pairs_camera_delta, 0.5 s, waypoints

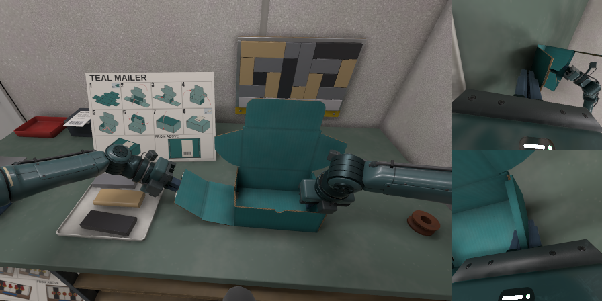R 238 148 593, 3 50 87, 100 5 -7, 9. L -104 116 615, 82 45 35, 57 -60 -56, 3. Base. Camera 1384, 0 -78 -63

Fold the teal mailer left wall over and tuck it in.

R: position x=-1 y=+6 z=+5 rotation rx=+0.0 ry=+0.4 rz=+0.4 grip=-9 | L: position x=+47 y=-17 z=-18 rotation rx=-0.9 ry=+4.2 rz=-5.5 grip=+39 | base forward=+0 left=+0 turn_left=+0.0
